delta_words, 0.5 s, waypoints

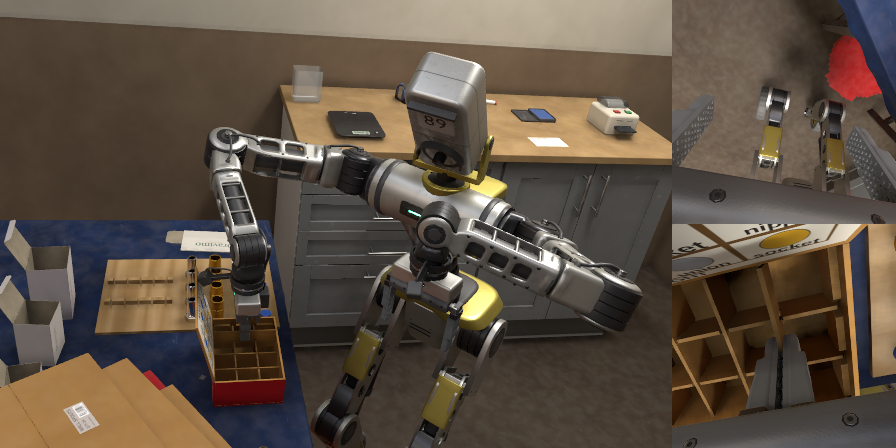R -92 932 1105, 0 100 0, -19 0 98, 2. L 220 732 923, 0 100 0, -80 0 59, 110. Base. Camera 995, 5 50 86, 99 -11 0

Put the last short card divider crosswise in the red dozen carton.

R down 23 tipaway 0 close 2 B500500500
